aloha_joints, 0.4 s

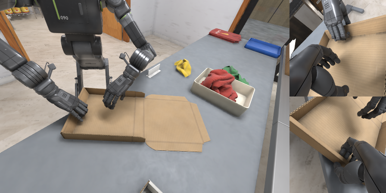R joints 95 13 -122 73 -60 39 143, 503 -4 20, -2 -20 -98, 13 97 -20, 15, tips 20 57 115, 23 86 105, 4 89 111, -14 83 105, -32 105 102. L joints 33 35 -20 97 68 -79 -35, 489 196 63, 4 -7 -100, -49 87 -8, 58, tips 15 -11 124, 21 -82 125, 4 -86 125, -13 -84 122, -27 -86 109. Torso joints 292. Base. Camera 933 202 526, -69 21 -69, 19 98 11
[0.569, 0.607, -0.357, 1.699, 1.189, -1.378, -0.613, 0.60, 0.015, -0.011, 0.124, 0.021, -0.082, 0.125, 0.004, -0.086, 0.125, -0.013, -0.084, 0.122, -0.027, -0.086, 0.109, 1.655, 0.228, -2.128, 1.282, -1.056, 0.679, 2.490, 0.16, 0.020, 0.057, 0.115, 0.023, 0.086, 0.105, 0.004, 0.089, 0.111, -0.014, 0.083, 0.105, -0.032, 0.105, 0.102, 0.292, 0.000, 0.000, 0.000]

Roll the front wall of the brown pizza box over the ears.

[0.531, 0.610, -0.372, 1.791, 1.373, -1.453, -0.802, 0.59, 0.015, -0.011, 0.124, 0.021, -0.082, 0.125, 0.004, -0.083, 0.125, -0.013, -0.083, 0.122, -0.027, -0.086, 0.109, 1.649, 0.215, -2.143, 1.267, -1.060, 0.688, 2.503, 0.00, 0.021, 0.080, 0.095, 0.023, 0.081, 0.105, 0.005, 0.083, 0.111, -0.013, 0.078, 0.105, -0.030, 0.109, 0.100, 0.292, 0.000, 0.000, 0.000]
